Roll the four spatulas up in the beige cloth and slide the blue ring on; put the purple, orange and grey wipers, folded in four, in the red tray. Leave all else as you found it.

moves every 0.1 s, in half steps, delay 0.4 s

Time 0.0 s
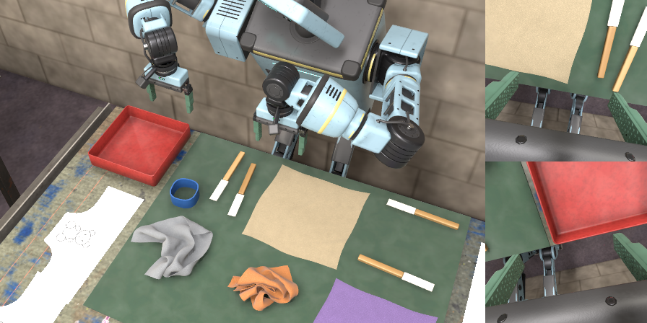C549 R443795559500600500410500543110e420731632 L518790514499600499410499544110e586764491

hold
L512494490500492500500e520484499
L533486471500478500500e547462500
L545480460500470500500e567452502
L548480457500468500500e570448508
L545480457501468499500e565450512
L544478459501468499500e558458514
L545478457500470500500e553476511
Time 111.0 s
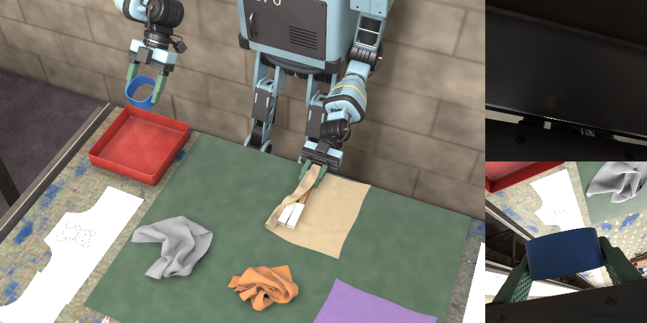C549 R432758527467577445586500448074e405726620 L538826510457500410590500457033e590810630

hold
hold
hold
hold
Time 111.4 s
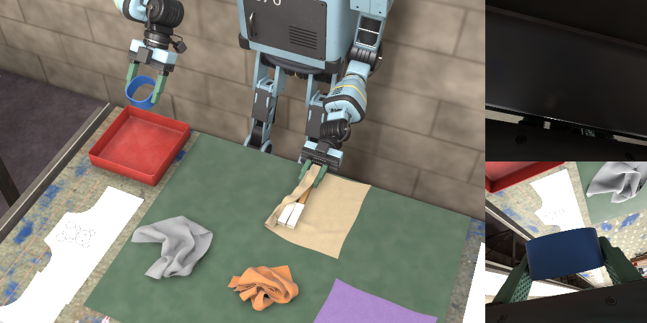C549 R432758527467577445586500448074e405726620 L538826510457500410590500457033e590810630

hold
hold
hold
hold
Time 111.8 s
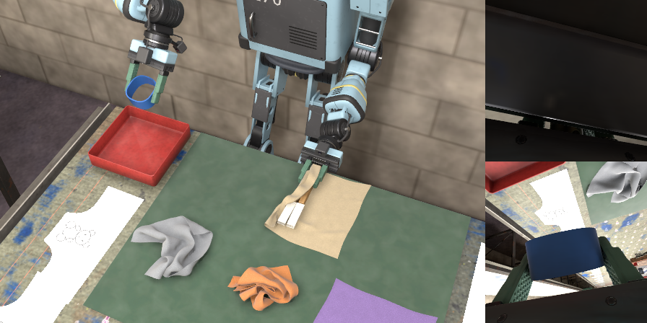C549 R432758527467577445586500448074e405726620 L538826510457500410590500457033e590810630

hold
hold
hold
hold
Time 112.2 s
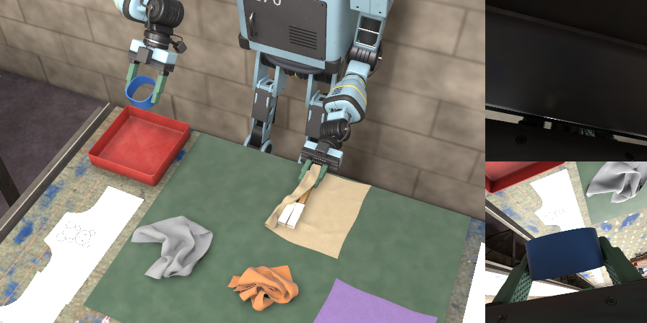C549 R432758527467577445586500448074e405726620 L538826510457500410590500457033e590810630

L504498498500500500508
L510498498
L513498495
L513500495
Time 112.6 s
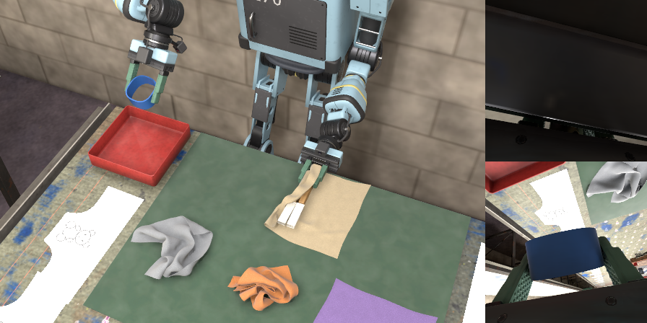C549 R432758527467577445586500448074e405726620 L538826510457500410590500457033e590810630

L513500495
L511500494500498500500
L511500494
L511500494500498500500
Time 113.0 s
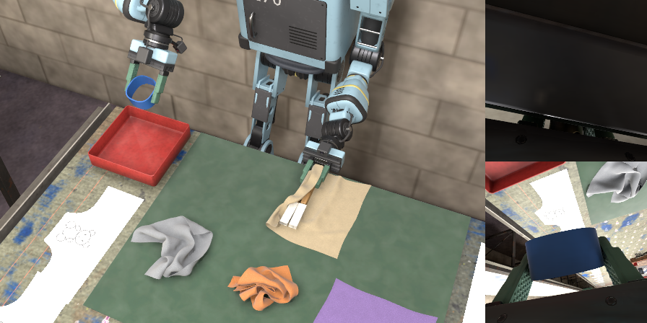C549 R432758527467577445586500448074e405726620 L539826510457500410590500457033e592810630

hold
L503502500
hold
hold
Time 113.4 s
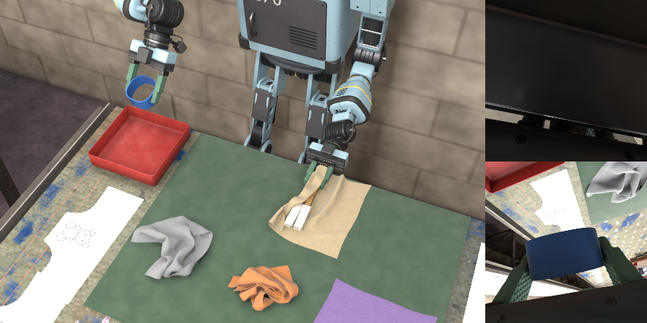C549 R432758527467577445586500448074e405726620 L542826508458500409591500458033e593811629

hold
hold
hold
hold
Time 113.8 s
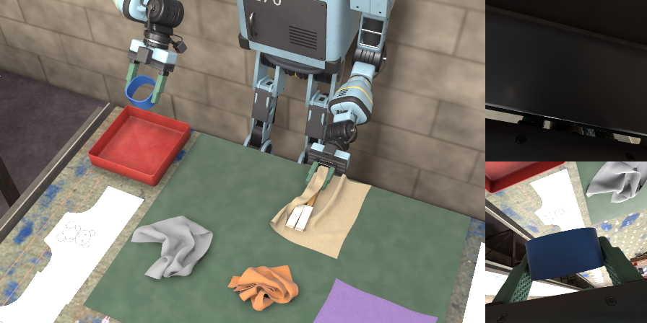C549 R432758527467577445586500448074e405726620 L543826508458500409591500458033e593811629

hold
hold
hold
hold
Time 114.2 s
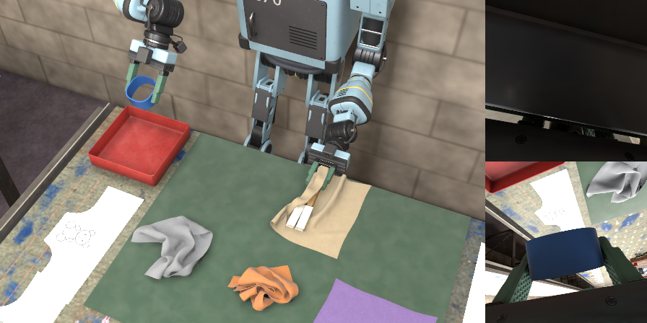C549 R432758527467577445586500448074e405726620 L543826508458500409591500458033e593811629

hold
hold
hold
hold
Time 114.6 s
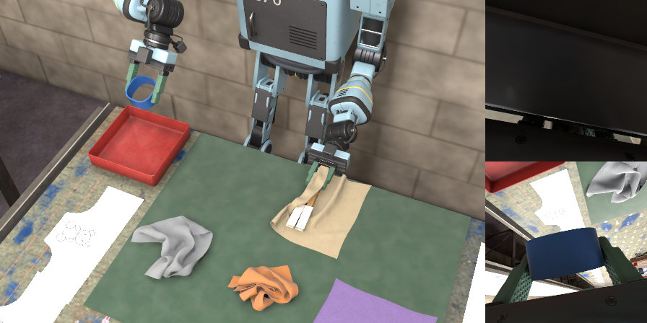C549 R432758527467577445586500448074e405726620 L543826508458500409591500458033e593811629

hold
hold
hold
hold
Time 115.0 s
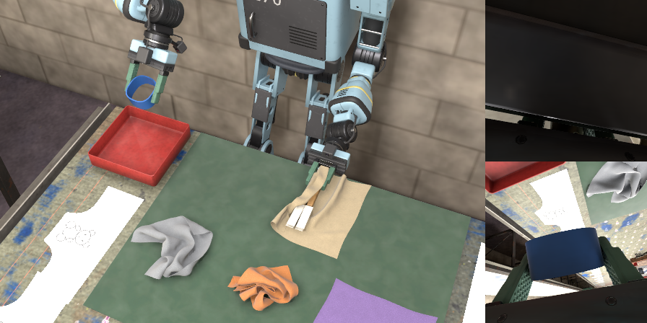C549 R432758527467577445586500448074e405726620 L543826508458500409591500458033e593811629

hold
hold
hold
hold
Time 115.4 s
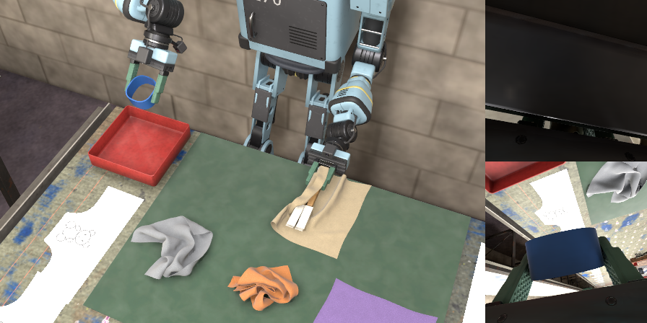C549 R432758527467577445586500448074e405726620 L543826508458500409591500458033e593811629

hold
hold
hold
hold
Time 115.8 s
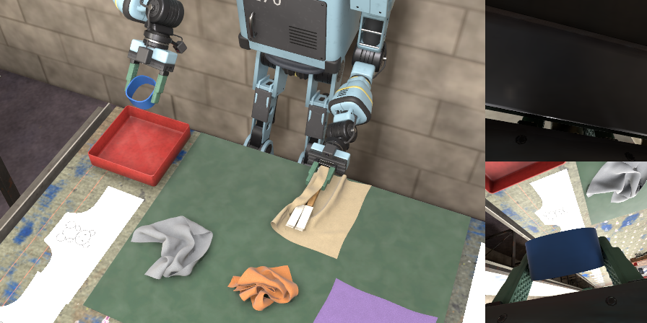C549 R432758527467577445586500448074e405726620 L543826508458500409591500458033e593811629

hold
hold
hold
hold
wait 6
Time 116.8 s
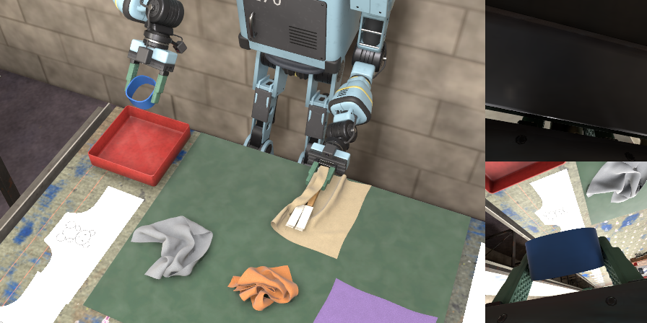C549 R432758527467577445586500448074e405726620 L543826508458500409591500458033e593811629

hold
L501500499500500500514
L501500499500500500507
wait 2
L497500500500500500521
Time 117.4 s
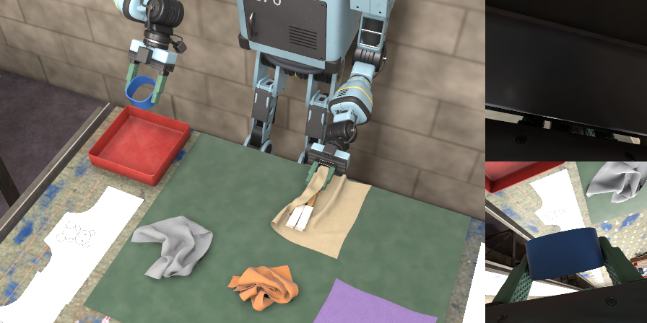C549 R432758527467577445586500448074e405726620 L543826508458500409591500458033e593811629

hold
L500500500
hold
hold
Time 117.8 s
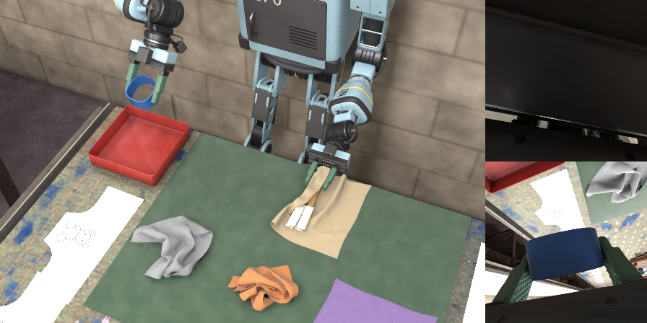C549 R432758527467577445586500448074e405726620 L543826508458500409591500458040e594811629

L500486500
L499468501
L499460501
L500460500500500500497
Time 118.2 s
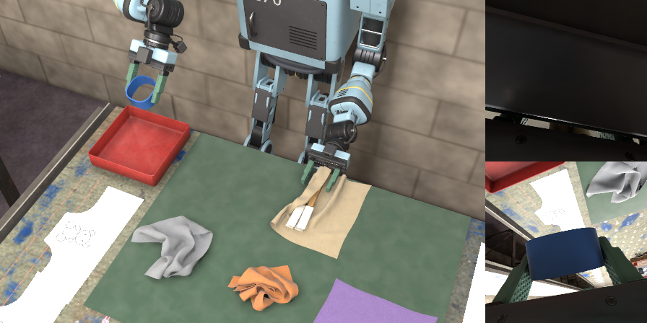C549 R432758527467577445586500448074e405726620 L543826508458500409591500458061e593811629

L491472489510500495500
L479486478522500491497
L475496471528502488500
L475498471531502485497e550494399
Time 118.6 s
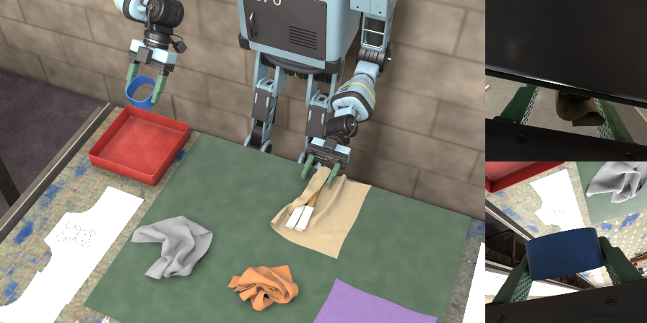C549 R432758527467577445586500448074e405726620 L543819508458500409591500458059e597810628

L476498472529500483500e527492404
L475496474529500483497e511490406
L475496474531502485500e497488410
L475496474531502485497e484486414
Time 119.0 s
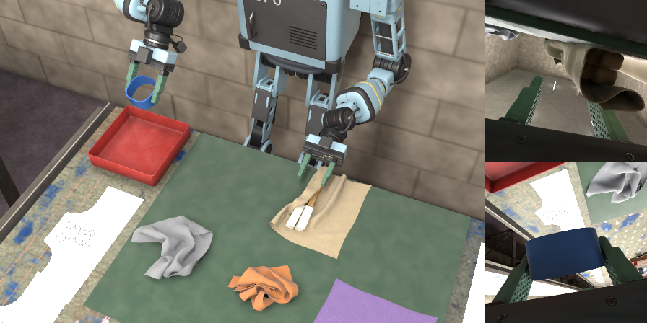C549 R432758527467577445586500448074e405726620 L539816503458518411591500458052e609810615

L476498472531500485500
L478496474529500486496
L477496475529502486500e468478420
L477494475529502486497e470468415
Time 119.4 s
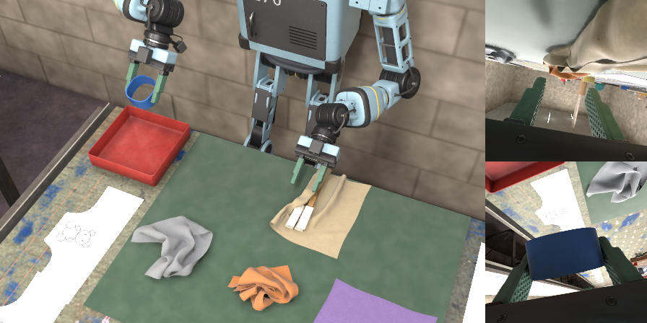C549 R432758527467577445586500448074e405726620 L533815497461542418590500457046e612808595

L478494474529500486500e463466422
L479492475529500486500
L485494486521500489500
L494496495
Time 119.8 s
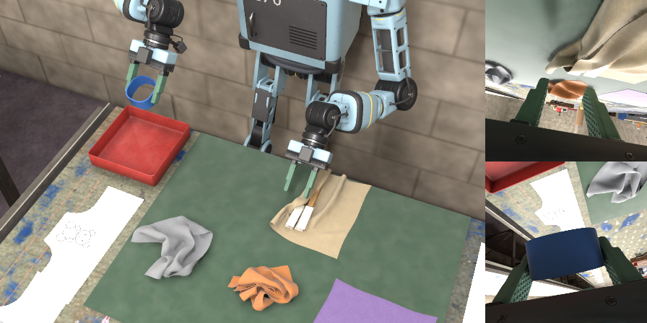C549 R432758527467577445586500448074e405726620 L527814491466563430590500457039e605804577

hold
hold
L515498525493500504503
L530498550488500507505
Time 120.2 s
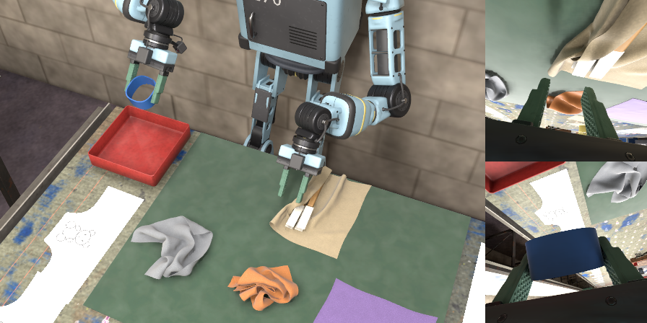C549 R432758527467577445586500448074e405726620 L524813487472577442590500457039e597798563

L537498560485500508500e560524559
L536496558485500508503e556520560
L534498557485500508500e557514562
L534496554485500508500e559508563
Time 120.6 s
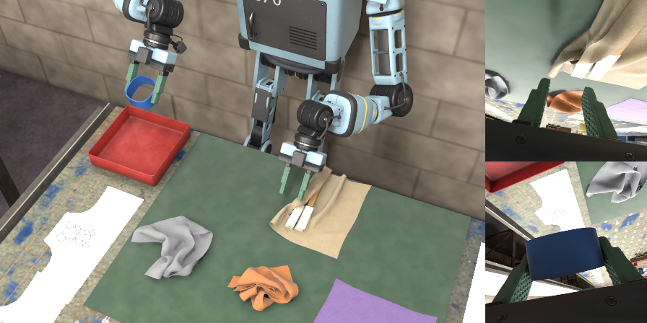C549 R431758527467577445586500448074e405726620 L526813491471574440590500457044e599799565

L536496555485500508500e559502566
L533496555486500506500e552500565
L520498535492500503500
L506500511497500503503
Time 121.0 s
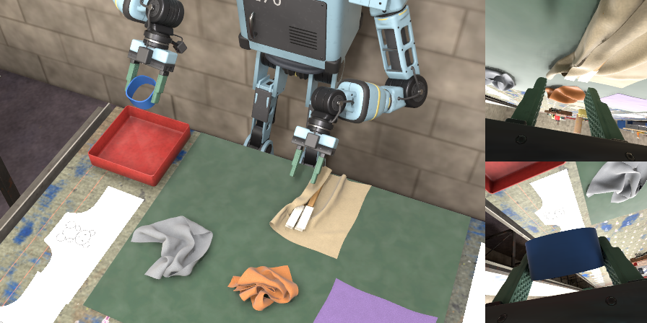C549 R432758527467577445586500448074e405726620 L533812502467566432590500457047e612803578

hold
L500502497
hold
L500500500
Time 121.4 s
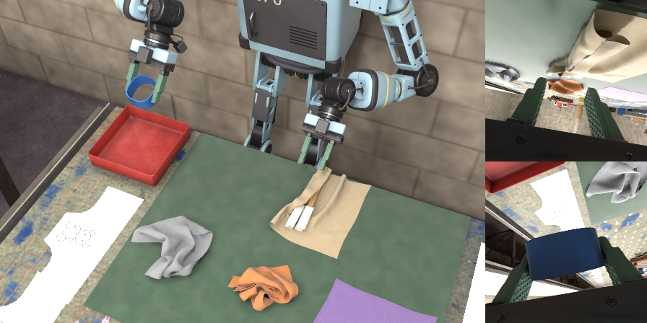C549 R432758528467577445586500448074e405726620 L540811513464557426590500457049e623803590

hold
hold
L492508479503500497500
L485514461
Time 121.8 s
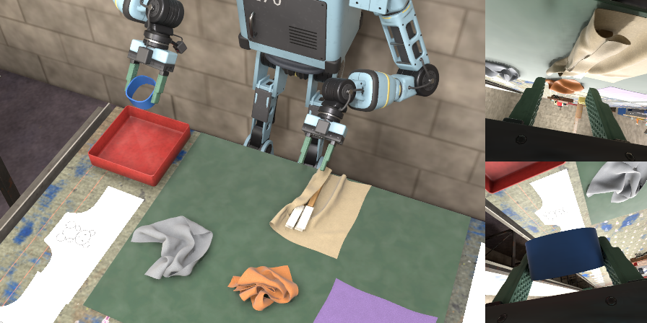C549 R432758527467577445586500448074e405726620 L540811512464557426590500457050e623803591

L483516454506500497500
L483516457506500497500
L483514457506500497500e469500468
L483516457506500497500e469500471
L483514454504500498500e472496468
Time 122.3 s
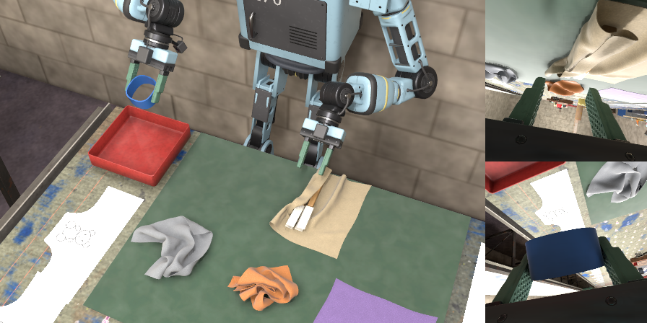C549 R432758527467577445586500448074e405726620 L538812508465558427590500457050e621803587

L484514458504500498500e475494471
L492518473e485498484
L498520490e496502499
L501522499
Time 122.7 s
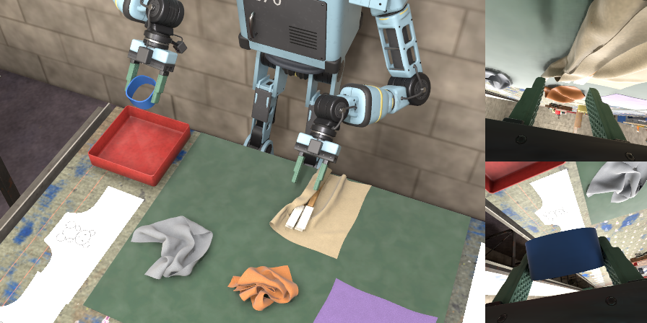C549 R432758527467577445586500448074e405726620 L534816498466562430590500457050e614803579

L503516497
L508514497
L513508495
L513506495
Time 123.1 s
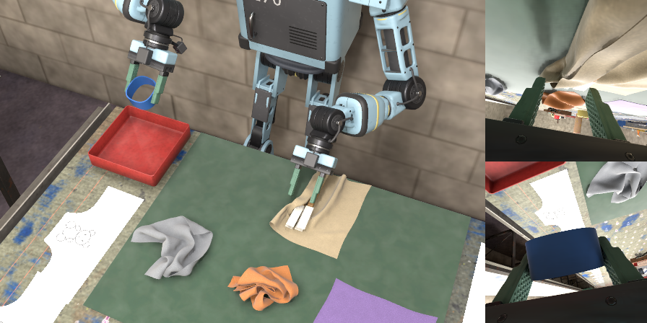C549 R432758527467577445586500448074e405726620 L532820492467564431590500457050e611802575

L513504495503500500497
L510500495
L506490497500500500497
L504488498
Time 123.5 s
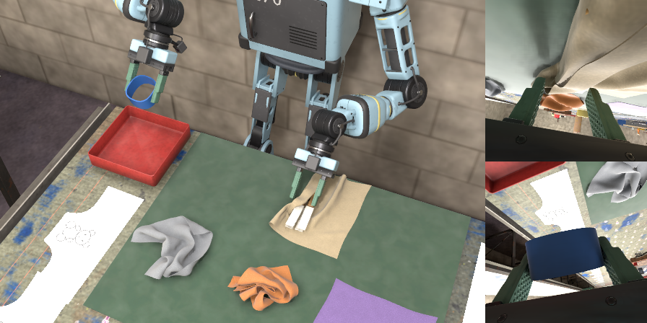C549 R432758528467577445586500448074e405726620 L533822491467563430590499457050e612802576

L503490497500500500495
L504492496
L507492496500500500495
L508492497
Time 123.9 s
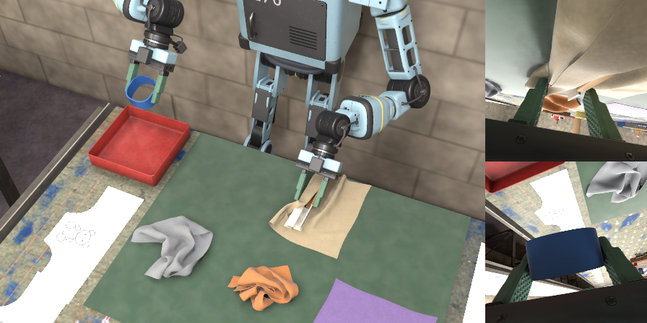C549 R432758527467577445586500448074e405726620 L535822490467564431590500457044e614801575

L507492498
hold
hold
hold
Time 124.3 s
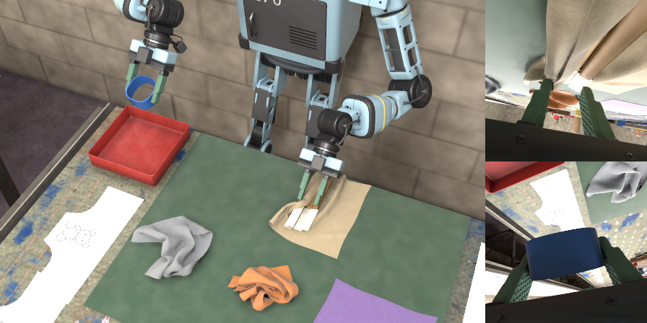C549 R432758527467577445586500448074e405726620 L537820489467564431590500457034e615801574

hold
hold
hold
hold
hold
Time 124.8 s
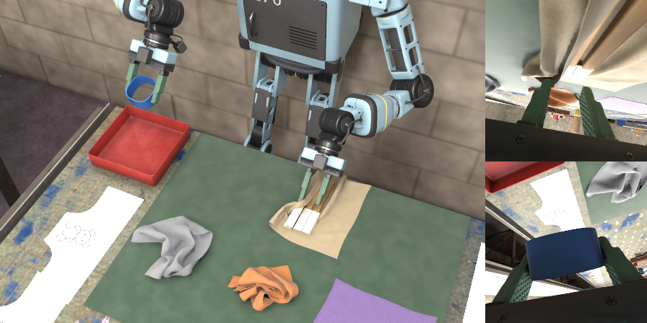C549 R432758527467577445586500448074e405726620 L537819489467564431590500457034e615800574

L497506500500500500495
L494512503500500500488
L493510504
L492504503500500500492
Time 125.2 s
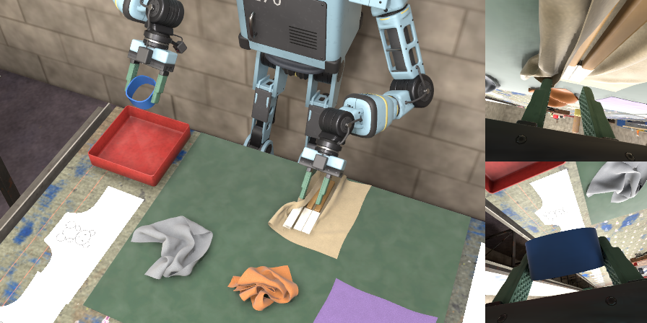C549 R432758527467577445586500448074e405726620 L537819489467564431590500457034e615800574

L493500502
L494500503500500500494e490506505
L493500504
L493500504500500500495
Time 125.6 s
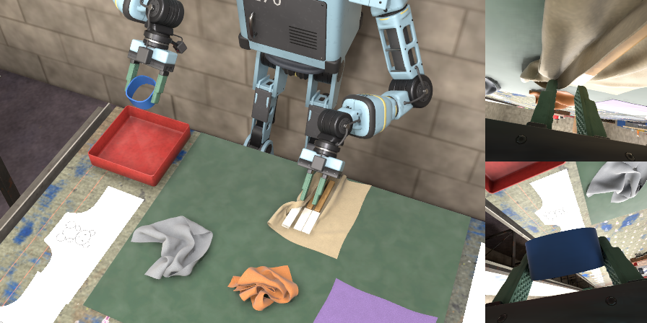C549 R432758527467577445586500448074e405726620 L536820490467564431590500457022e615801575

L493498502
L493500502
hold
hold
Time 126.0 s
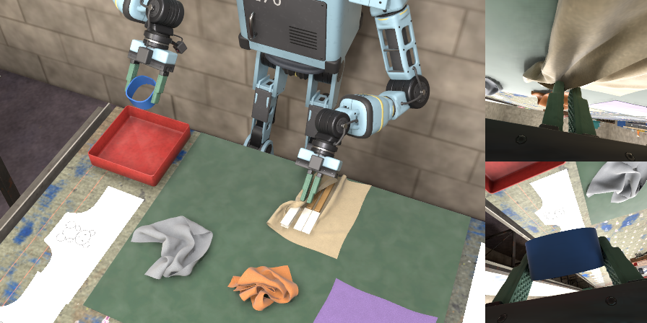C549 R432758527467577445586500448074e405726620 L535821490467564431590500457007e613802575

hold
L499498501
L494488503
L487478505
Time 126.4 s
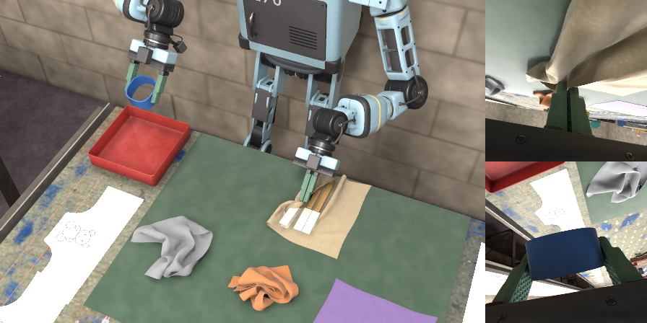C549 R432758527467577445586500448074e405726620 L534820491467564431590500457001e612802575

L485472505
L485474505
L479480508
L472486512
L469488512
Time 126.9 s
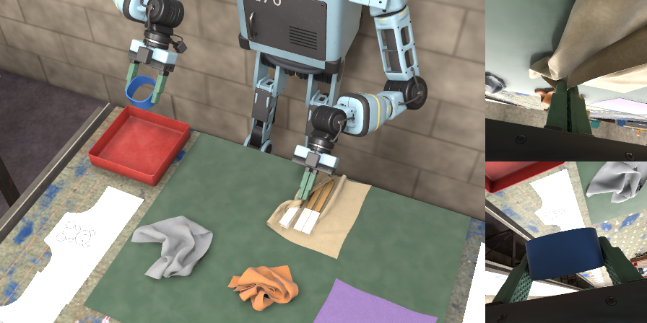C549 R432758527467577445586500448074e405726620 L532818491467564431590500457001e611802574

L468490511e469506501
L469500512e470508505
L472510512e476508508
L473516511
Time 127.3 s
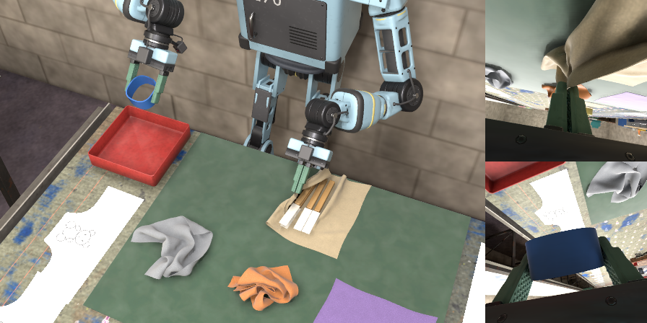C549 R432758527467577445586500448074e405726620 L528813493467564431590500457001e607802572

L473514511
L472514512
L473514511
L473518511
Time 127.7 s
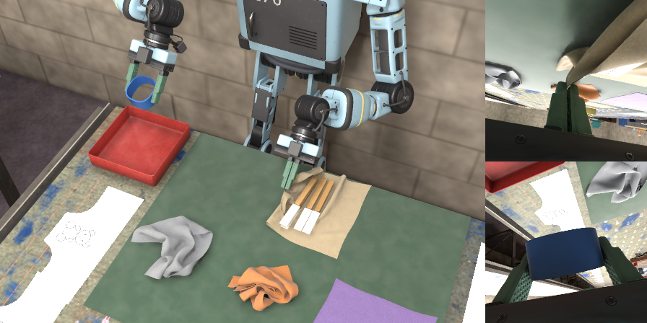C549 R432758527467577445586500448074e405726620 L521813496467564431590500457001e601803573

L475520512
L478522512
L478524512
L475524512
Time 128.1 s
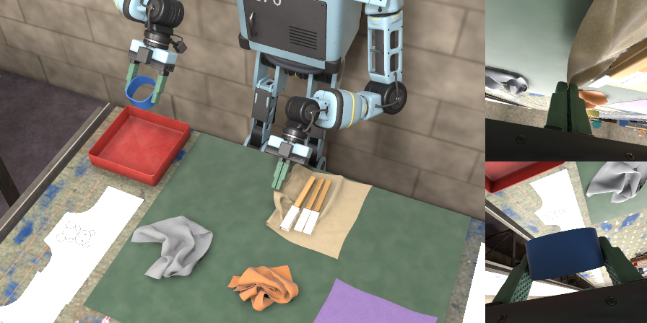C549 R432758527467577445586500448074e405726620 L515816498467564431590500457001e597805574

L478522512
L486512506
L496502502
hold
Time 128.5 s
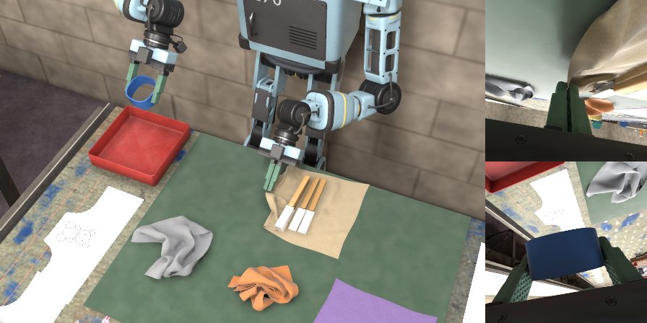C549 R432758527467577445586500448074e405726620 L509821501467564431590500457001e593806576

hold
L500500500500500500518
hold
hold
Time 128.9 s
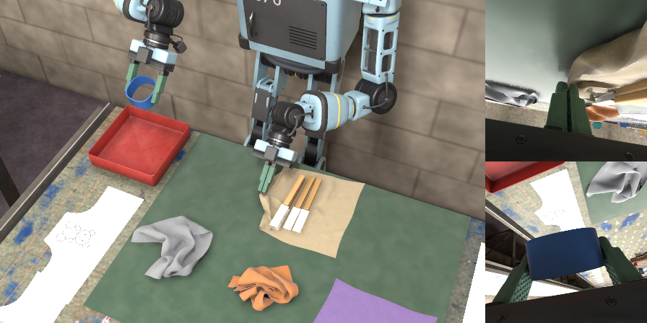C549 R432758527467577445586500448074e405726620 L506824502467564431590500457001e591806577

hold
L501498501
L503484506e497502506
L504468507
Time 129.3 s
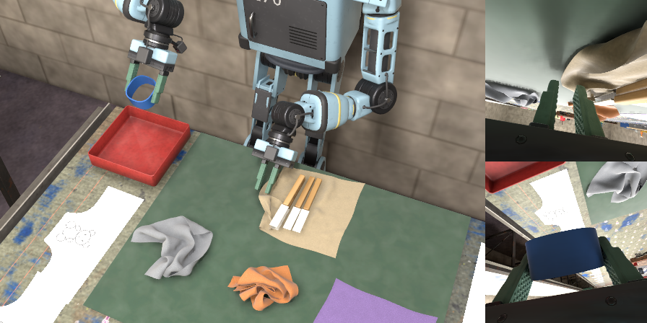C549 R432758527467577445586500448074e405726620 L506824502467564431590500456019e591806577

L505462510
L509462511501500499507
L526458510511500494500
L543454510521500489507
L551452512526500486500
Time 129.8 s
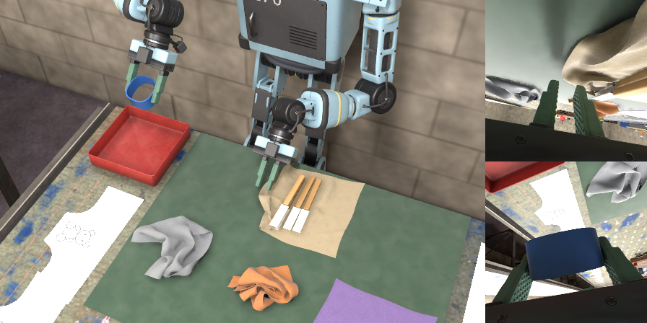C549 R432758527467577445586500448074e405726620 L507822503467564431590500456019e591806578

L554454515529500486507
L554454515529500486500e504472452
L549456513526500486500e514464442
L531472507517500491500e513472457
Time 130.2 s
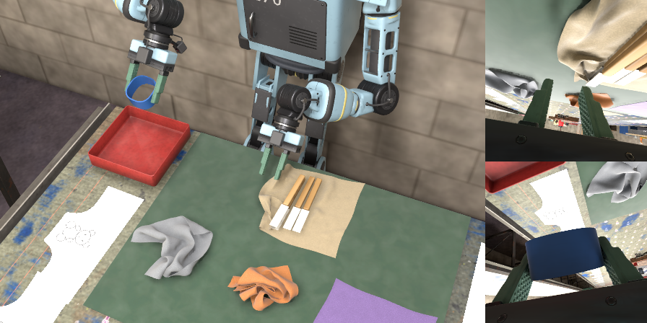C549 R432758527467577445586500448074e405726620 L512811506469571436590500456033e592805574

hold
hold
hold
hold
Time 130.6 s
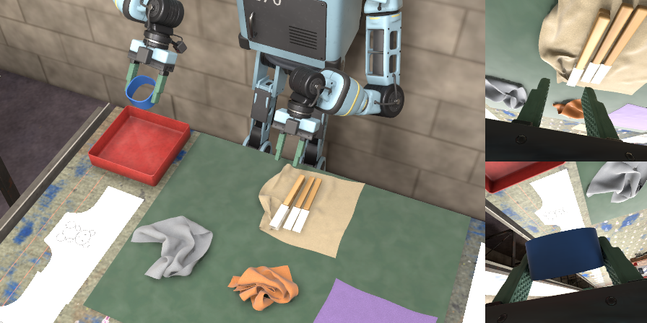C549 R432758527467577445586500448074e405726620 L522802509476583451590500456040e594799564

B500502500
B501507500
B502512500
B503516500
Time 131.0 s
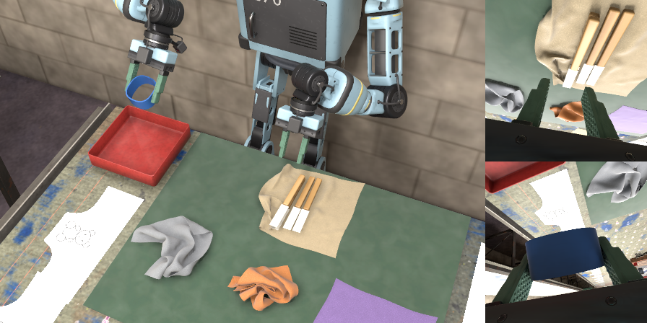C549 R432758527467577445586500448074e405726620 L525800510478587455590500456040e594797562

B503520500
B504524500
B504527500
B505530500
